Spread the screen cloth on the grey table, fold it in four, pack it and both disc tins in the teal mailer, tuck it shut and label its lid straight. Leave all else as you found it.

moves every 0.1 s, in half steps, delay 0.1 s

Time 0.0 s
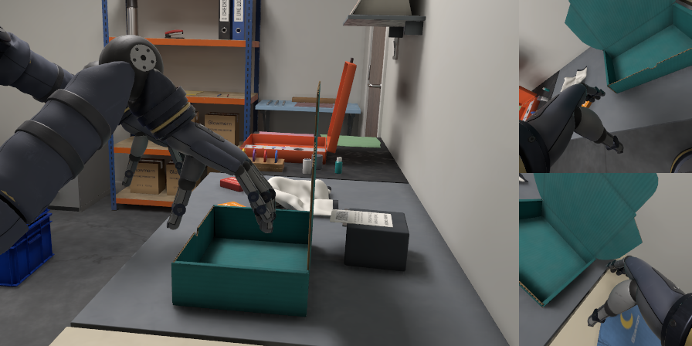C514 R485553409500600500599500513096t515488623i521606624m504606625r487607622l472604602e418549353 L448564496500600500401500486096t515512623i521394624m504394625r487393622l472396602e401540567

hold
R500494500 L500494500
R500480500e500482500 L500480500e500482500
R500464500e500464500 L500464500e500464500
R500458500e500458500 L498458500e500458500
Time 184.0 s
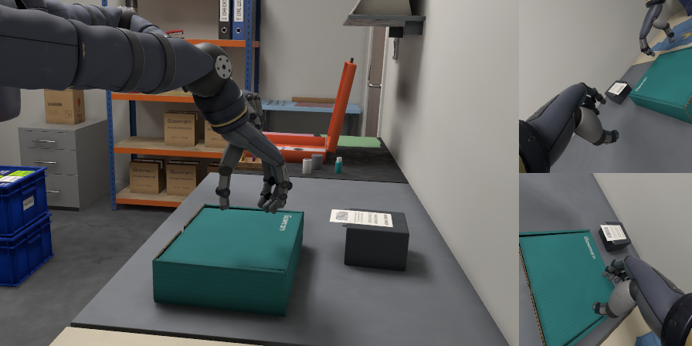C514 R495558444484599498589515543055t515511624i521582626m504582625r487583622l473584610e426498375 L492546528532591472433542560037t515489624i515417625m506457575r490460566l478461560e406486607

R558518536491558518500 Lt500491500i500511500
R558520536491556516500e537498613 Lt500491500i500505500
R553526533493552516500e531502620 Lt500498500i500504500
R535538524494536511500 Lt500497500
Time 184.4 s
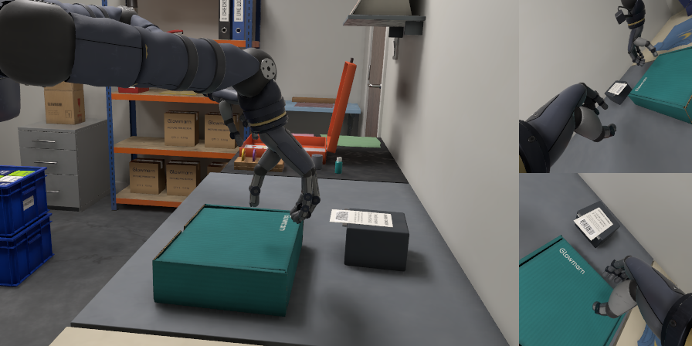C514 R509562453469595504595531495055t515511624i521582626m504582625r487583622l473584610e438499405 L492546528532591472433542560018t515476625i515430625m506457575r490460566l478461560e406486607

R515552514497516505500 Lt500498499i500504499m500500499
R497550505500506500500 Lt501491498i501509498m500500498r500500498l500500498
R482538501500502498500 Lt500498500i500503500m500499500r500500499l500500499
R470520504 Lt501493499i501506499m500500499r500500498l501500498
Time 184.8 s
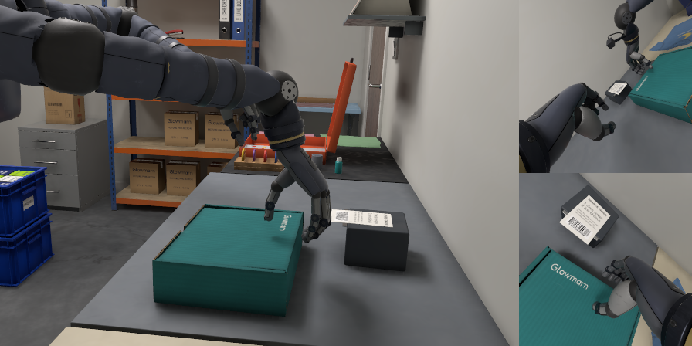C514 R511571456466594507592535483055t515511624i521582626m504582625r487583622l473584610e438503412 L492546528532591472432542560012t515473624i515435625m506457573r490460566l478461560e406486607

R465506507 L500500498t499503501i499496501m500500501r500500501l501500501
R470500504 L508504490500496498500
R476500504i499500500 L517506483497492496500i499495501l500500501
R480500504 L521506480495490495500t500502500
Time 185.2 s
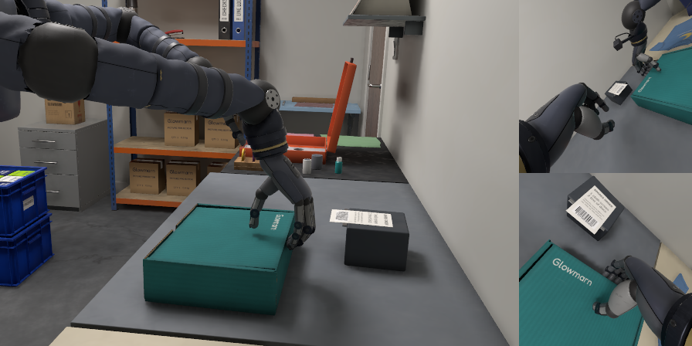C514 R505574457467594506592534483055t515511624i521582626m504582625r487583622l473584610e437504406 L493547527532590472432543560011t515472624i515435625m506457574r490460566l479461559e407487607

R482498501 L522504478495488495500
R486484501 L529508470495484493500e524544485
R494464501 L539510458492478489500e534558475
R498452498500498500500 L546512451489476486500
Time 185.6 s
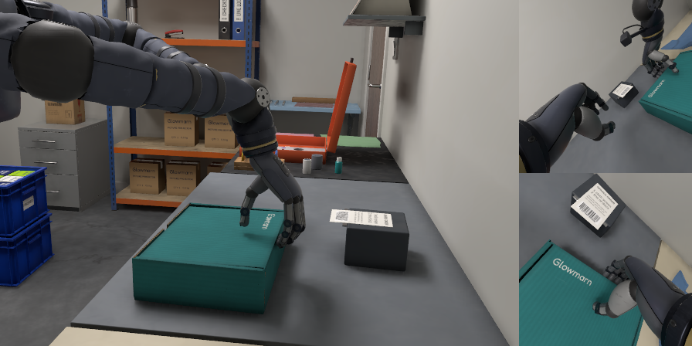C514 R501572457467594506592534483056t515512624i521582626m504582625r487583622l473584610e437502402 L499549520540587472428549549014t515474624i515433625m506457574r490460566l479461559e413500603

R492448489502488498500 L554516443487472484500
R484446481503476493500e490466449 L561518436486468482500
R476460470506462487500 L564518429486466482500
R466476462507450484500 L564518427486464482500
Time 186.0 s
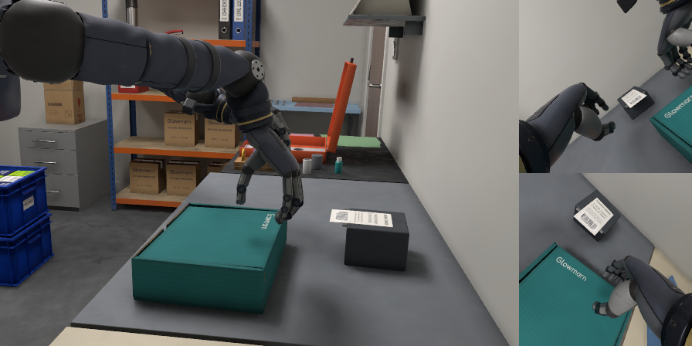C514 R499560455470595503595530496055t515512624i521582626m504582625r487583622l473584610e434496391 L513552507555579474426561527014t515474624i515433625m506457574r490460566l479461559e423520589

R459484457507444482500 L561522425486462482500
R459486457507444482500 L557528426486464482500e539582381
R457488457507444482500 L546536430492478487500e531556396
R458488459507444482500 L533540439e523532418
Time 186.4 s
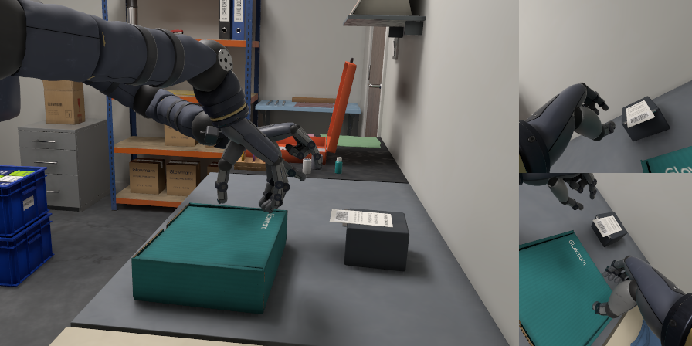C514 R491557446482598498593517532055t515512624i521582626m504582625r487583622l473584610e427496376 L525556494569570482429570503014t515474624i515433625m506457574r490460566l479461559e429534571

R460488461507446484500 L520538454502498498500e514520443
R465488464508452486500 L509528470
R472490471506462489500 L503516485
R482494479502474491500
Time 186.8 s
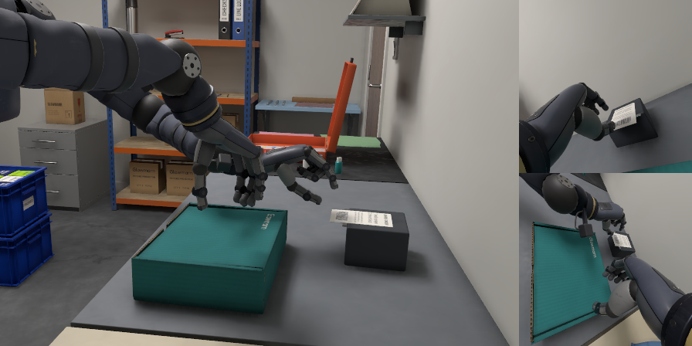C514 R482554437497600499572502570055t515512624i521582626m504582625r487583622l473584610e413498360 L530565483571568484431572500014t515474624i515433625m506457574r490460566l479461559e433540557

R490498490501486496500
hold
hold
hold
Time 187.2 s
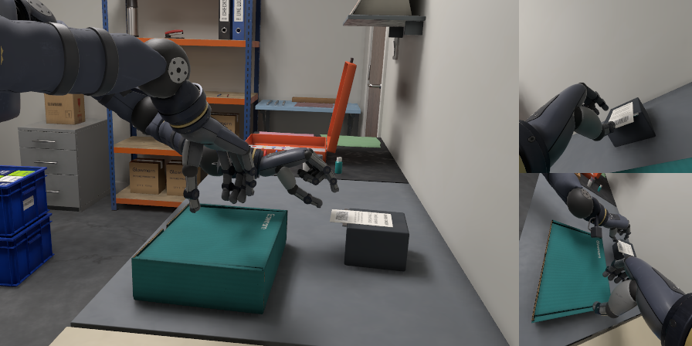C514 R481554435501600500565499576055t515512624i521582626m504582625r487583622l473584610e411498358 L530565483571568484431572500014t515474624i515433625m506457574r490460566l479461559e433540557

hold
L506524497
L511546494
L517546493
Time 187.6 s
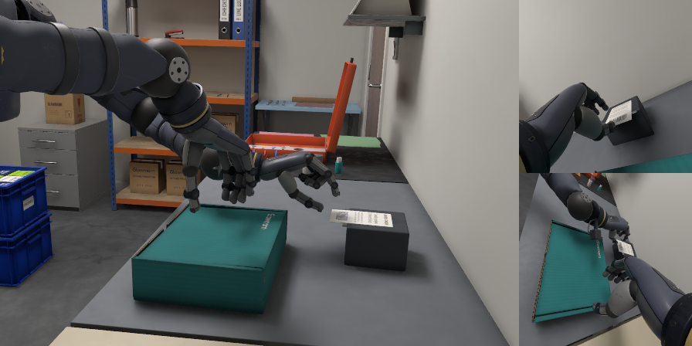C514 R481554435500600500565500576055t515512624i521582626m504582625r487583622l473584610e411498358 L531570482571568484431572500014t515474624i515433625m506457574r490460566l479461559e432542554

L523530494500498500500
L526518495
L524506496
L514500497
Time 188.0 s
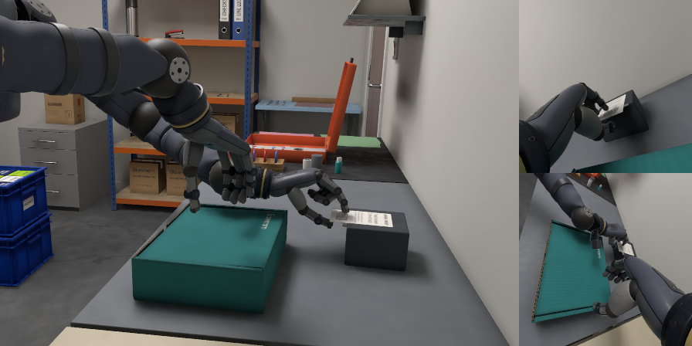C514 R481554435500600500565500576055t515512624i521582626m504582625r487583622l473584610e411498358 L536575481571568484431572499014t515474624i515433625m506457574r490460566l479461559e433543549

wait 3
L500500500
Lt500495500i500505500
hold
Li500505500
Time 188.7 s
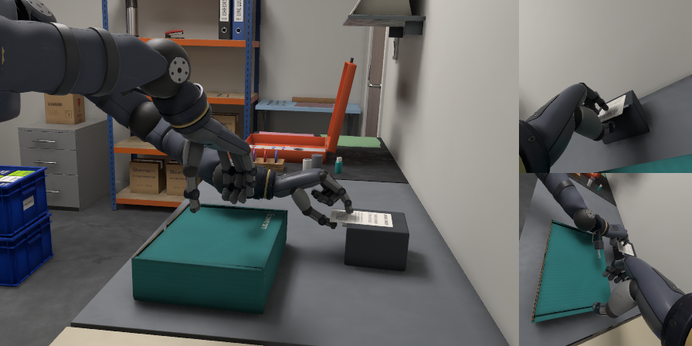C514 R481554435500600500565500576055t515512624i521582626m504582625r487583622l473584610e411498358 L537575481571568485431572499010t515471624i515435626m506457574r490460566l479461559e434543547

Lt500497500i500505500
Lt500497500i501505500
Lt500497500i501506500
Lt500496500i500501500
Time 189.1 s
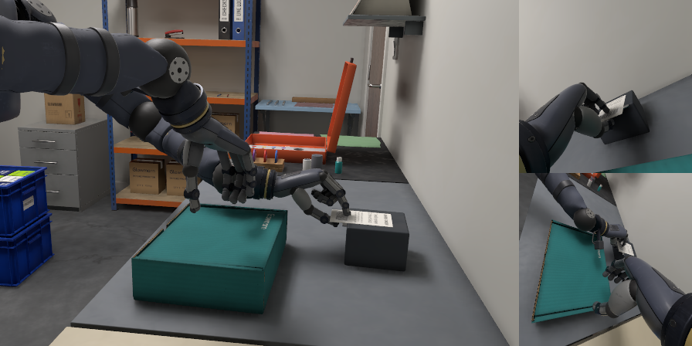C514 R481554435500600500565500576055t515512624i521582626m504582625r487583622l473584610e411498358 L537575481571568485431572499004t515467624i516441626m506457574r490460566l479461559e434543547

hold
Lt500496500
Lt500499500i500503499
Lt502485495i503518494m500500499r500500499l500500499
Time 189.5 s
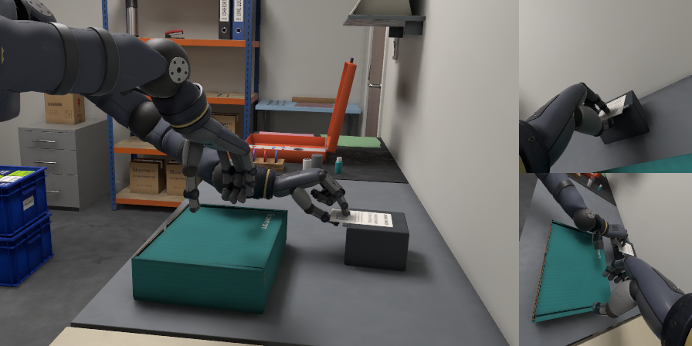C514 R480554435500600500565500576055t515512624i521582626m504582625r487583622l473584610e411498358 L537575481571568484431572499002t515466624i516441626m506457574r490460566l479461559e434543547

Lt503471487i506532485m500500497r500500497l500500497
Lt504468484i507533482
Lt502479490i506530483m500500497r500500497l501500497
Lt502479490i506531482m500500497r500500497l501499498
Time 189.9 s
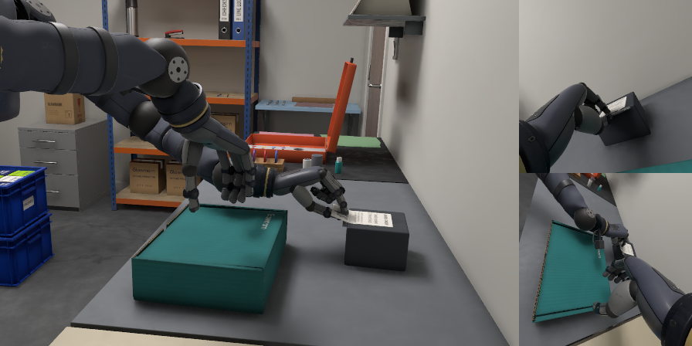C514 R480554435500600500565500576055t515512624i521582626m504582625r487583622l473584610e411498358 L537574481572568484431573499000t516456621i516445625m506456571r490460563l479461557e434542547

Lt503478489i507532482m500500497r500500497l501499498
Lt503477488i507532481m500500497r500500497l500500498
Lt503476487i507533480m500500497l500500498
Lt503475486i507534479m500500497r499499498
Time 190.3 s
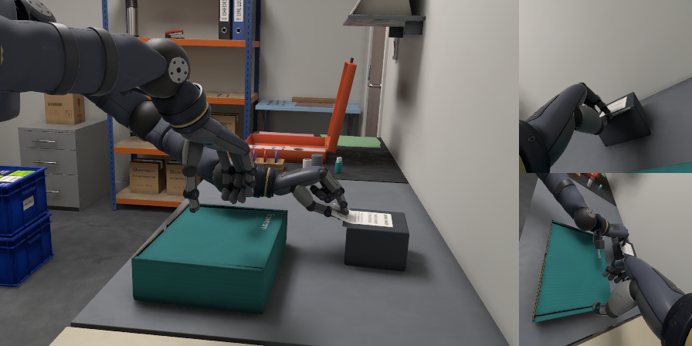C514 R480554435500600500565500576055t515512624i521582626m504582625r487583622l473584610e411498358 L538573481572567484432573499000t516457622i516446625m506456568r491460560l479460554e434542547

L500500500
L500480500t504474485i508535477m500499497r500499499l500499499e508486511
L498450498t504473485i508536476r500499498e512476522
L494418499e514470530
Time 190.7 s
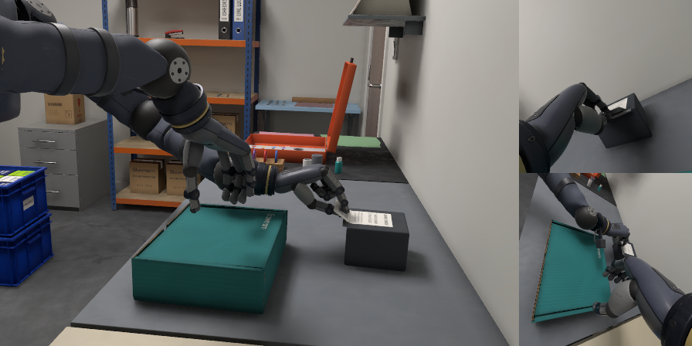C514 R481554435500600500565500576055t515512624i521582626m504582625r487583622l473584610e411498358 L538570481572568484431572499000t516455621i517447624m506456564r490459558l479459553e435540550

L479412496r500499499l500499499e509474529
L455428486500500498500e501486526
L435454478
L421480472500498498500i508535476m500500499r499499499l500500499
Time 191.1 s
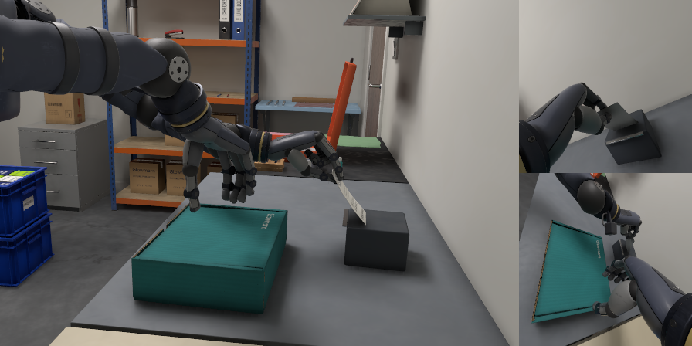C514 R481554435500600500565500576055t515512624i521582626m504582625r487583622l473584610e411498358 L531553479572567484432573499000t516455621i517447624m506455564r490458557l478458552e436537556

L415494469499498496500
L413498470499498496500e480524500
L411498470499498496500e481522495
L413500470499498496500e480528490
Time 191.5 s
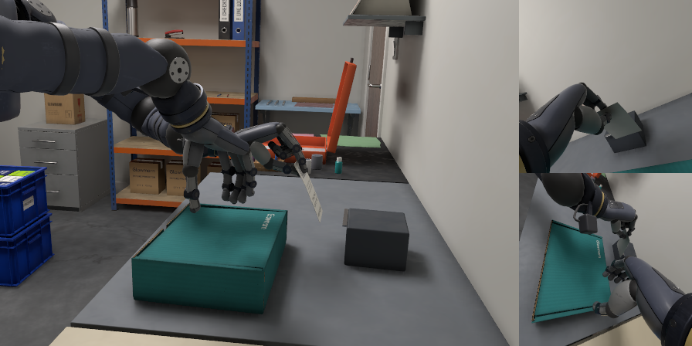C514 R481554435500600500565500576055t515512624i521582626m504582625r487583622l473584610e411498358 L512551472574566485433575498000t516455621i517447624m506455563r490457556l478458551e431542556

L413500470499498496500e479530486
L411498468499498496500e478530482
L413498470499498496500e478528478
L417500471499498496500e479528475
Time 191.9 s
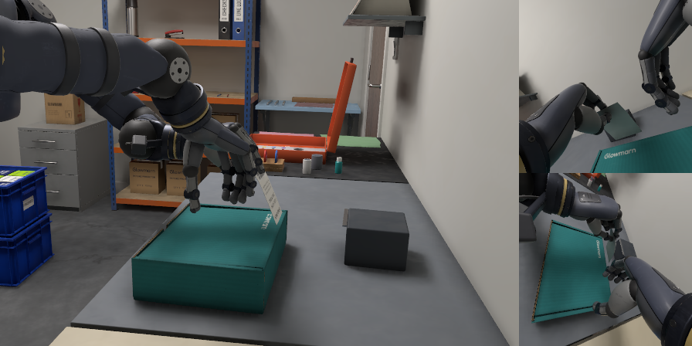C514 R481554435500600500565500576055t515512624i521582626m504582625r487583622l473584610e411498358 L492551466576563485436576497000t516455621i517447624m506455563r489457556l478458551e426549552

L430500474
L447500479500500498500
L467500488500500498500
L485498497
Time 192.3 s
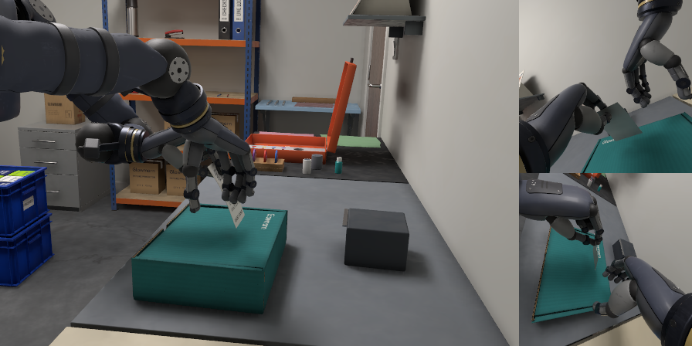C514 R481554435500600500565500576055t515512624i521582626m504582625r487583622l473584610e411498358 L479550462577562486437578496000t516455621i517447624m506455563r489457556l478458551e423552548

hold
hold
L502502500t504475486i508536475r500499500
L512510498
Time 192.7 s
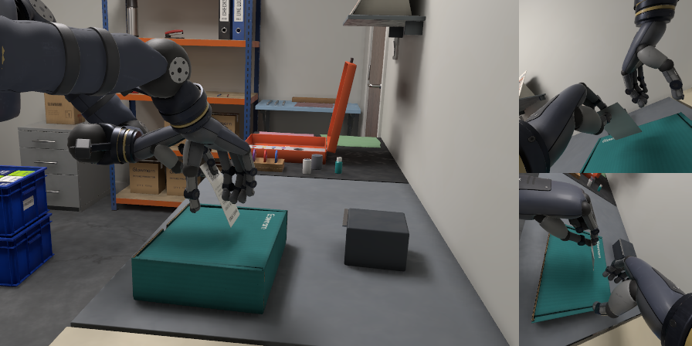C514 R481554435500600500565500576055t515512624i521582626m504582625r487583622l473584610e411498358 L477550461577562486437578496000t516455621i517447624m506455563r489457556l478458551e423553548

L529524494500502498500
L528536495499504496500e503496506
L504544501e493502507
L484544503e483510507
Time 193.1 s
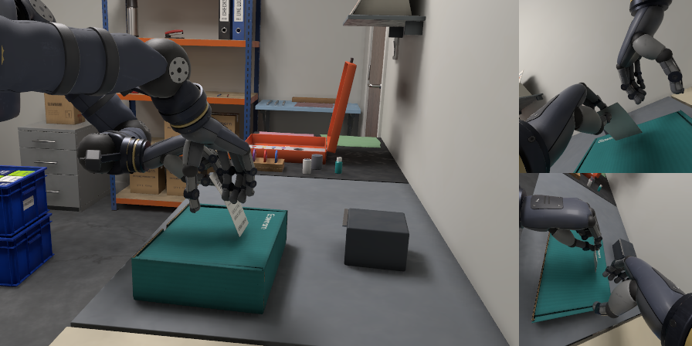C514 R481554435500600500565500576055t515512624i521582626m504582625r487583622l473584610e411498358 L482555460578560485439579497000t516455621i517447624m506455563r490457556l478458551e423553548

L474540503501500504500e481514506
L474536505501500506500e483512505
L478534504501500506500e485510505
L482534503501500508500e486508503
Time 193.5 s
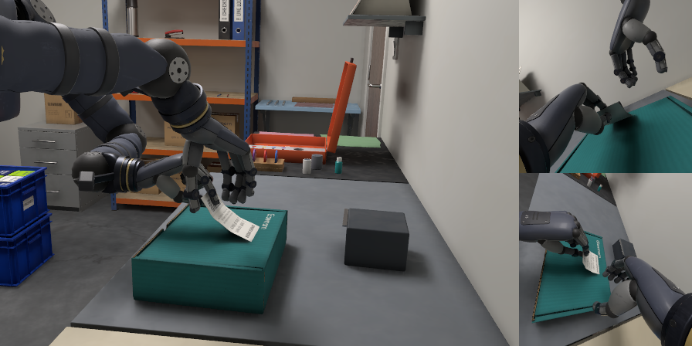C514 R481554435500600500565500576055t515512624i521582626m504582625r487583622l473584610e411498358 L477565461577562485437577497000t516455621i517447624m506455563r490457556l478458551e418556549

L484532503502500510500e488508502
L488522502501500508500e494504501
Lt504476487
hold
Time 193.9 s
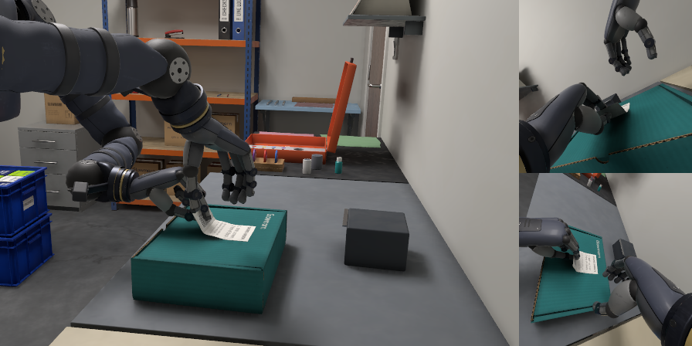C514 R481554435500600500565500576055t515512624i521582626m504582625r487583622l473584610e411498358 L474571462573567485432574498000t516455621i517447624m506455563r490457556l478458551e417557550

hold
R507510515498492500500t500505500i500495500m500495500r500495500l500496500
R514520530498482500500
R518530541496474501500t500505500i501495500m500495500r500495500e536512538
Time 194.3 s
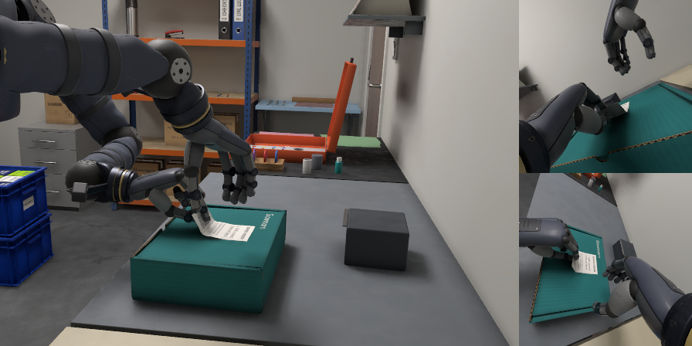C514 R482555437500600499561500579050t515514624i520579626m504579625r487580622l473582610e414500361 L473571462573567485432574498000t516455621i517447624m506455563r490457556l478458551e417557550

R521534547494470501500t500504500i501496500m500496500r500496500l500497500e542516549
R522536551496470499500t500509499i500495499m500497499l500497500e543520555
R521536549496472499500t500502500i500498500m500499500l500499500
R515534536496476501500t500509498i500494499m500497499l500499500 Li509537474
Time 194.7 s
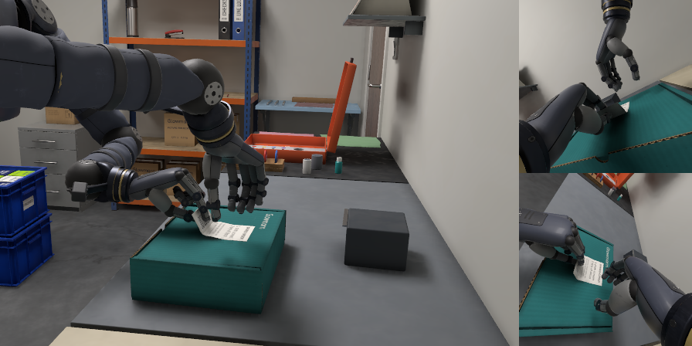C514 R486562446500600496545503589040t515520624i521574625m504575625r487576622l473578610e421502370 L474571462573567485432573498000t516455621i517447624m506455563r490457556l478458551e417557550

R509532525498484500500t500497500i500501500m500500501
R503530514500492498500
R499526504
R496524501
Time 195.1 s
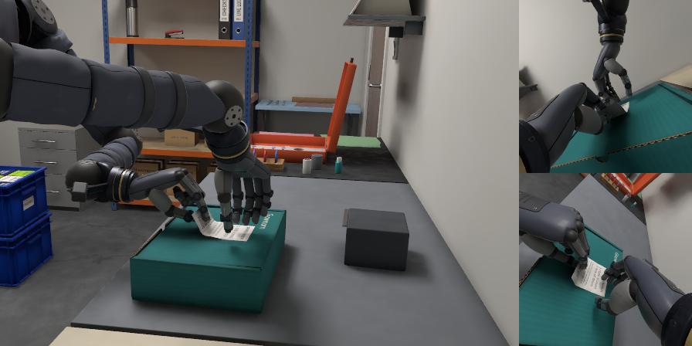C514 R488570452501600494532505594039t515520624i521574625m504574626r487575622l473577609e426508378 L474571462573567485432573498000t516455621i517447624m506455563r490457556l478458551e417557550

R496524501
R498514500
Rm500501500
hold
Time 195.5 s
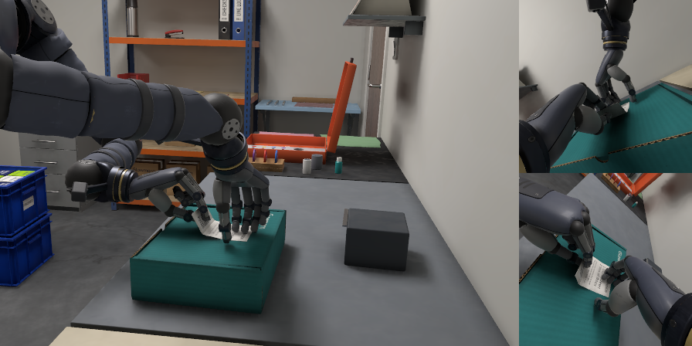C514 R488573452501600495533504594039t515519624i521574625m504573625r487575622l473577610e425509378 L473571462573567485432574498000t516455621i517447624m506455563r490457556l478458551e417557550

Ri500501501
R498508498m500502500
R496510499i500502501 Lt504477488
R492512500
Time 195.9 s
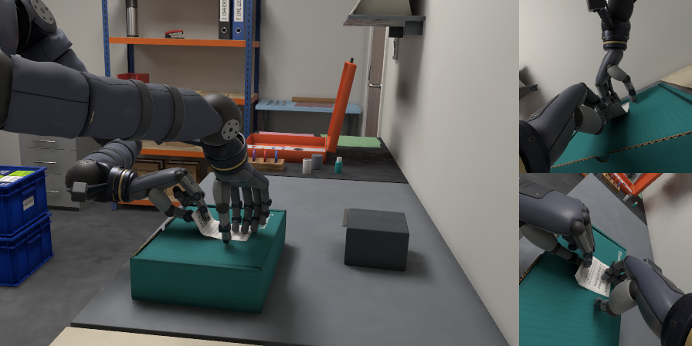C514 R488573452501600495533504594040t515519624i521573625m504574625r487575622l473577610e425509378 L473571462573567485432574498000t516455621i517447624m506455563r490457556l478458551e417557550

R486514501m500499500
R478514502m500499500
R472514501
R470514502i502503500
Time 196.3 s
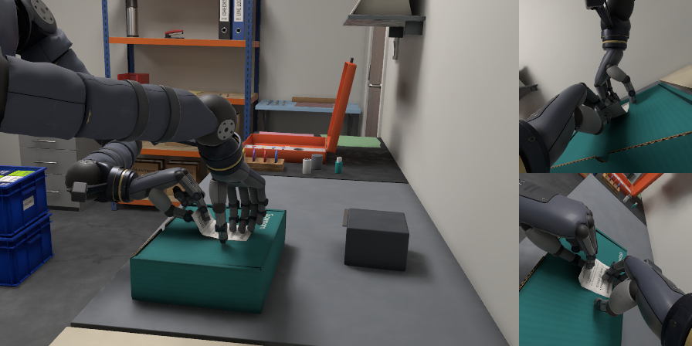C514 R485573453502600496533503594040t515519624i520573625m504574625r487575622l473577610e424509376 L473571462573567485432574498000t516455621i517447624m506455563r490457556l478458551e417557550

R472516503i502503500
R476518502i502503501
R482516499i503503501
hold
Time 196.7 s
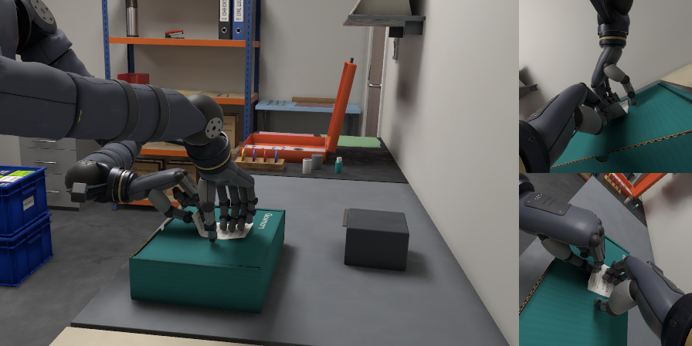C514 R481573454502600496533503594040t515519624i520574625m504574625r487575622l473577610e423509374 L473572462573567485432573498000t516456621i517448624m506455563r490457556l478458551e417557550

R492516500i503502501
Lt505474486
hold
hold
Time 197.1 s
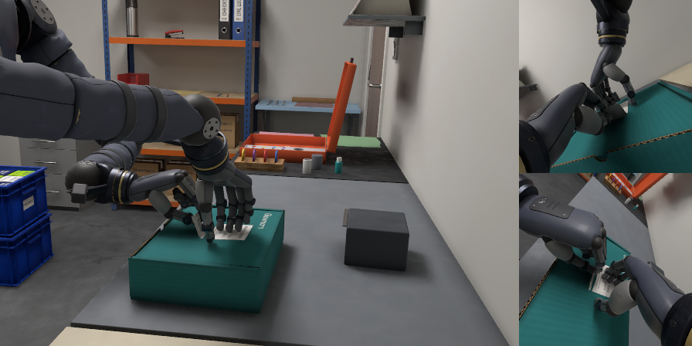C514 R481573454502600496533503594040t515519624i522574625m504574625r487575622l473577610e423509374 L473572462572567486432573498000t516458622i517449624m506455563r490457556l478458551e417557550

Ri501502501 L500500500500500500500
hold
hold
Ri501502501
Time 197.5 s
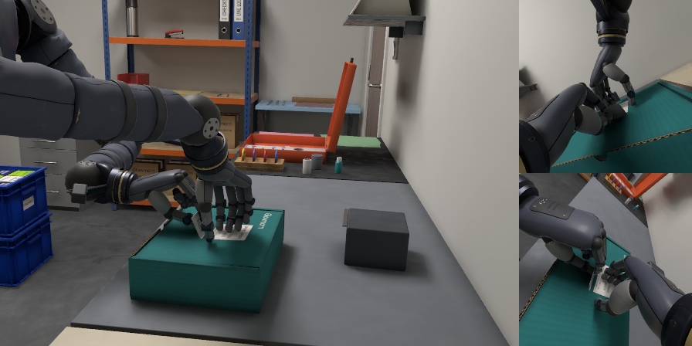C514 R481573454502600496533503594040t515519624i522574625m504574625r487575622l473577610e423509374 L473572462572568486432573498000t516457622i517449624m506455563r490457556l478458551e417557550

L500500500
hold
Li509534475
Ri500502501 Lt505475486i509533476
Lt503483491i506524485
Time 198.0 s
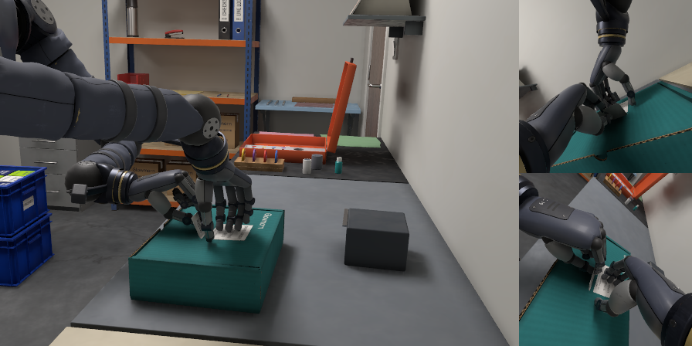C514 R481573454502600496533503594040t515519624i521574626m504574625r487575622l473577610e423509374 L473572462572567486432573498000t516457621i517449624m506455563r490457556l478458551e417557550

Lt501497497i502506497
Lt500504499i500496501
Lt500506499i500494501
L500500500t500506500i499493501
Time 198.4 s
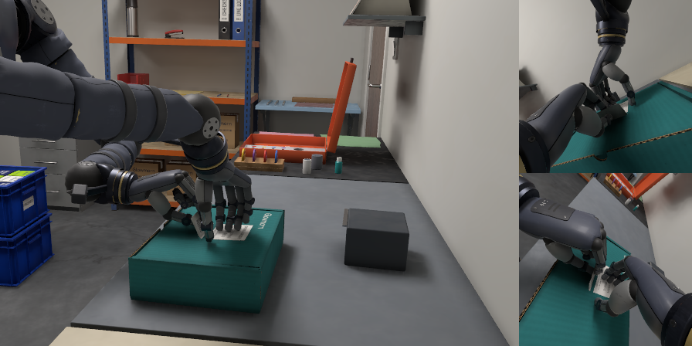C514 R481573454502600496533503594040t515519624i521574626m504574625r487575622l473577610e423509374 L473572462573567486432573498000t516460620i518448624m506455563r490457556l478458551e417557550

Ri501503500 Lt500505501i499492501m500500501
Lt500509503i498490502m500500502r500500503l500501501
Lt500510504i498491502m500501507r500502506l501502505
Lt501511504i499493501m500501504r501504505l501501504
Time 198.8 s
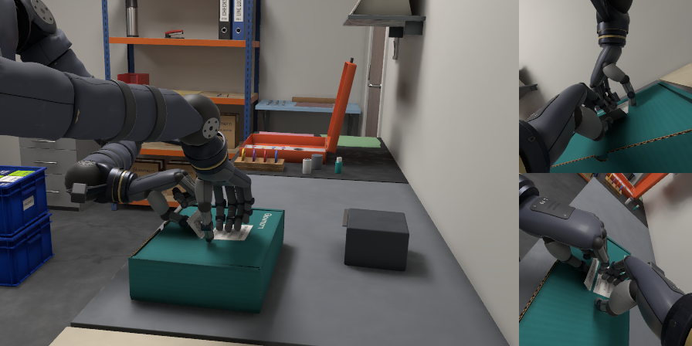C514 R481573454502600496533503594040t515519624i521574625m504574625r487575622l473577610e423509374 L473572462573567485432573498006t515467622i516436626m506455564r490457558l478459551e417557550

Lt501509503m500501507r500502505l500500504
R497516496 Lt501508503m500500505r500499503l500501504
Lm500500505r500499503
Lt502508502r500500502l501501503
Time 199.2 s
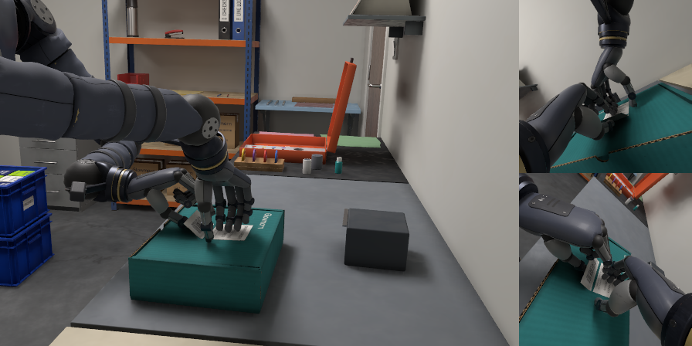C514 R481573454502600496533503594040t515519624i521575625m504574625r487575622l473577610e423509374 L473571462573567485432573498012t514471624i515431627m506457572r490459564l478461557e417557550

hold
Ri502502501 Lt502509502r500501501
R497518496
Ri502501501
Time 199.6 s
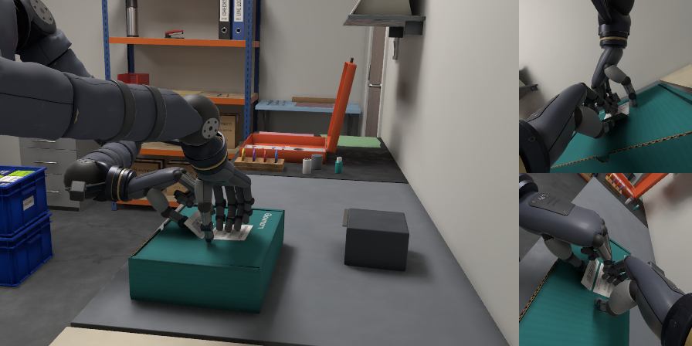C514 R481573454502600496533503594040t515519624i521575625m504574625r487575622l473577610e423510374 L473571462573567485432573498012t514471625i515431627m506457574r490460566l479461559e417557550

R495518497 Lt502509501
L500506500
L496502499500500500500t502510501
L492500500
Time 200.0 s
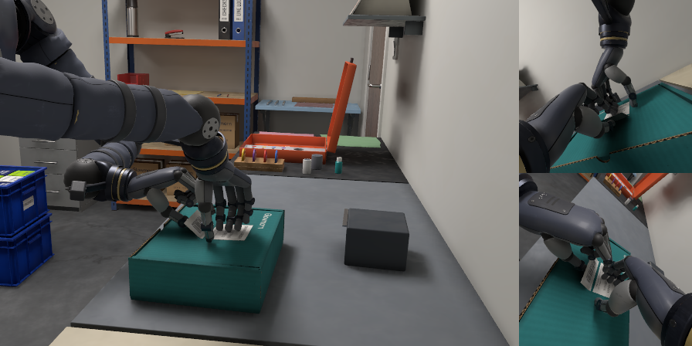C514 R481573454502600496533503594040t515519624i521574626m504574625r487575622l473577610e423510374 L473571462573567485432573498013t515471625i515431627m506457574r490460566l479461560e417557550

L488500500
R495516497 L504502499
Ri500502500 Lt500506500
hold
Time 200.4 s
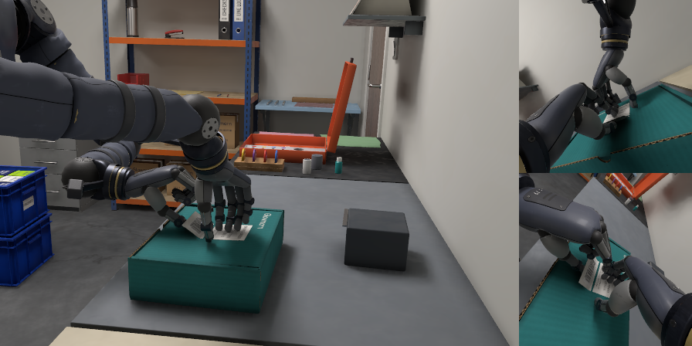C514 R481573454502600496533503594040t515519624i522574625m504574625r487575622l473577610e423510374 L472570462573567485432574498017t517476625i515431627m506457574r490460566l479461560e416557550

Lt499503500
hold
Lt498501500
Ri500502501 L494506501
L476502504t498500500
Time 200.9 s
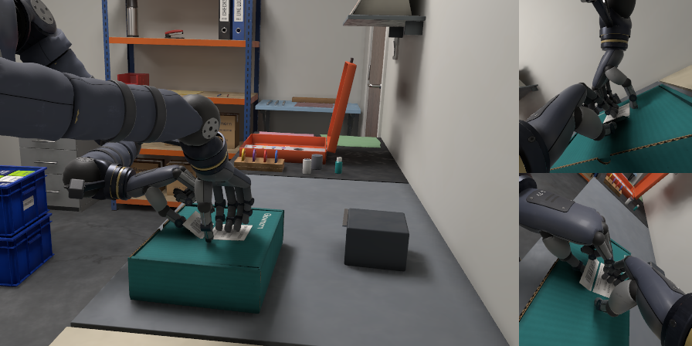C514 R481573454502600496533503594040t515519624i521574625m504574625r487575622l473577610e423510374 L472570462573567485432573498017t517476625i515431627m506457574r490460566l479461560e416557550

L464488515t498500500
L465472529
Ri501503501 L475464550502504502500t500497500e496484554
L491464573505510505500e504460589
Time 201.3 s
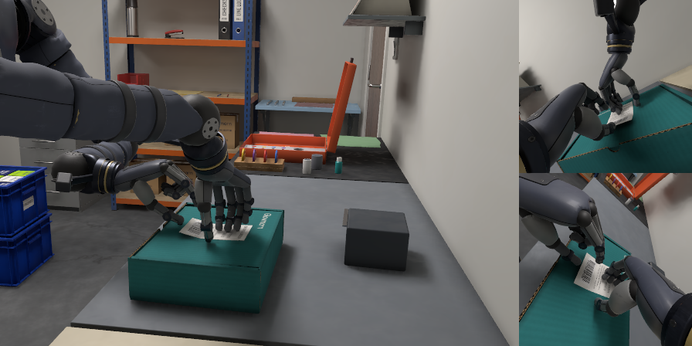C514 R480573454502600496533503594040t515519624i521574625m504574625r487575622l473577610e423510374 L465567466573567485432573498017t514475625i515431627m506457574r490460566l479461560e413558554

L507468590508516509500e503436615
L512472597510522510500t500498500e494416629
L514474599510524512500e484398631
L516474599510524512500e473382625
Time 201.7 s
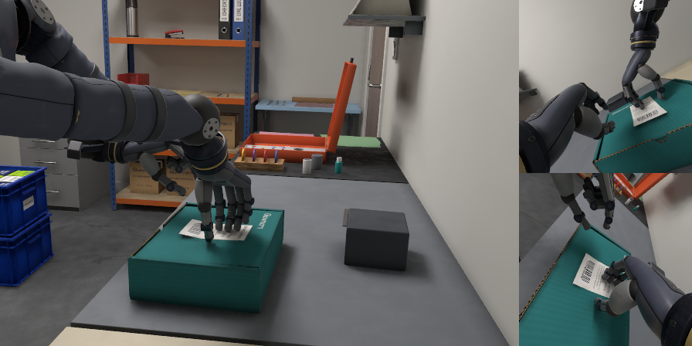C514 R481573454502600496533503594040t515519624i521574625m504574625r487575622l473577610e423509374 L465560484567572481429569511014t515472625i515431627m506457574r490460566l479461560e414544577

L516476597510522510500e458374612
L513478593508520511500
Ri500504501 L511480581508518511500
L509484559507514507500
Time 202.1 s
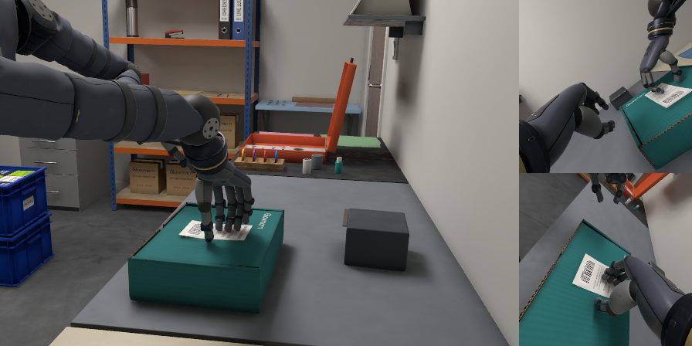C514 R481573454502600496533503594040t515519624i521574625m504574625r487575622l473577610e423509374 L468554508555580476426561530013t515471625i515431627m506457574r490460566l479461560e402512605

L509490537503508506500
Ri501504501 L507498517501504504500
hold
hold
